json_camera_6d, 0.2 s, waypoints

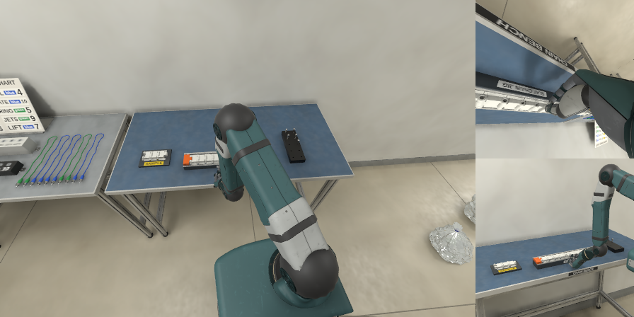R -86 48 965, -13 -74 66, -50 63 60, 0, tips 15 38 125, 16 58 125, 7 44 66. Base. Camera 1712, 0 -61 -79
{"arm": {"position": [-0.086, 0.048, 0.965], "rotation": [0.856, 0.251, 0.451, -0.499, 0.626, 0.599], "gripper": 0.000, "thumb": [0.015, 0.038, 0.125], "index": [0.016, 0.058, 0.125], "middle": [0.007, 0.044, 0.066]}, "base": [0.000, 0.000, 0.000]}

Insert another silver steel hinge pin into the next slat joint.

{"arm": {"position": [-0.087, 0.056, 0.981], "rotation": [0.860, 0.243, 0.450, -0.493, 0.626, 0.604], "gripper": 0.000, "thumb": [0.015, 0.045, 0.123], "index": [0.017, 0.051, 0.123], "middle": [0.007, 0.044, 0.065]}, "base": [0.000, 0.000, 0.000]}
